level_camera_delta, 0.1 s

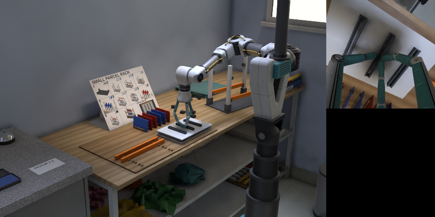R 111 894 2085, 0 100 0, -67 0 -75, 7, tips 0 -16 198, 5 5 196, -5 5 196. Base. Camera 945, 0 36 93, 100 0 0

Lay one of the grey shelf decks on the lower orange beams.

R500499499500500500511t500527490i489480491m511479491 B500500500
